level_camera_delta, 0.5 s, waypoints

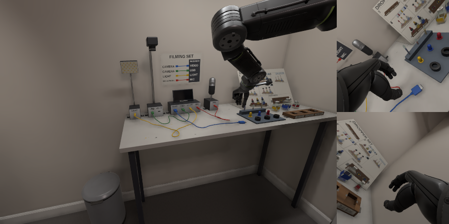R 949 198 742, 14 69 71, -2 -71 70, 30, tips 12 18 104, 20 61 105, 5 61 105, -8 33 56, -18 33 50. L 392 233 742, 0 100 1, 1 1 -100, 34, tips 13 -16 104, 20 -63 106, 5 -63 105, -9 -34 55, -18 -33 50. Base. Camera 1164, -1 33 94, 100 4 0

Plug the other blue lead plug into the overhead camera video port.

R500500500500500500500t500500500i500500500m500500500r500500500l500500500 L499538492500500500501t499500500i500500500m500500500r500500500l500500500 B500500500
